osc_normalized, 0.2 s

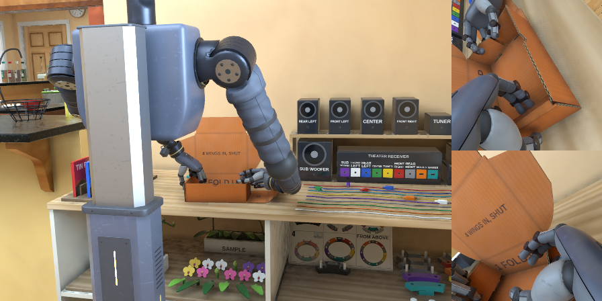R 601 -121 71, 2 98 -20, 99 1 12, 39, tips 15 20 124, 24 74 125, 6 73 125, -9 41 66, -21 39 59. L 560 67 42, 19 14 -97, -20 98 10, 34, tips 16 -25 124, 24 -75 125, 7 -74 125, -10 -41 62, -22 -40 57. Base. Camera -1089 -504 479, 95 25 -17, 25 -97 -3

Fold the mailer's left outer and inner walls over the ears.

[0.000, 0.000, 0.000, 0.000, 0.000, 0.000, 0.10, 0.000, 0.000, 0.000, 0.000, 0.000, 0.000, 0.000, 0.000, 0.000, 0.000, 0.000, 0.000, 0.000, 0.000, 0.000, -0.005, 0.009, 0.006, 0.023, 0.009, 0.012, 0.64, 0.000, -0.008, 0.001, 0.001, 0.011, 0.002, 0.000, 0.007, -0.001, 0.000, 0.000, 0.000, 0.000, 0.000, 0.000, 0.000, 0.000, 0.000]
